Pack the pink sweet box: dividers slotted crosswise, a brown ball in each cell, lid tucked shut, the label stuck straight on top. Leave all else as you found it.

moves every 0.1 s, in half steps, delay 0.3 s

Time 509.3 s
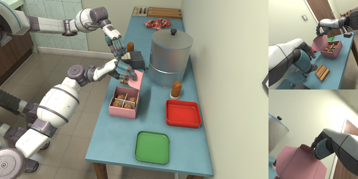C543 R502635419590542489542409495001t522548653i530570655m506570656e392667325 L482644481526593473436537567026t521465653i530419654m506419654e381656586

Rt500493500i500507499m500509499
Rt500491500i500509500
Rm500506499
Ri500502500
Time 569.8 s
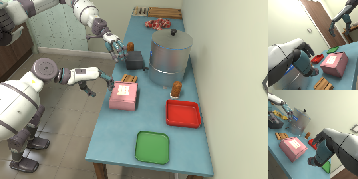C543 R468642402539591513587459529060t521518653i530598655m506598654e371626287 L485646473542577452450564558060t521482653i530402654m506402654e378598599

hold
hold
hold
hold
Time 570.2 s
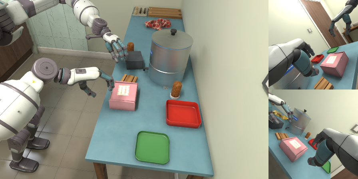C543 R468642402538591513587459529060t521518653i530598655m506598654e371626287 L485646473542577452450564558060t521482653i530402654m506402654e378598599

hold
hold
hold
hold
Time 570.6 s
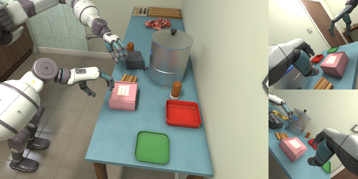C543 R468642402538591513587459529060t521518653i530598655m506598654e371626287 L485646473542577452450564558060t521482653i530402654m506402654e378598599

done
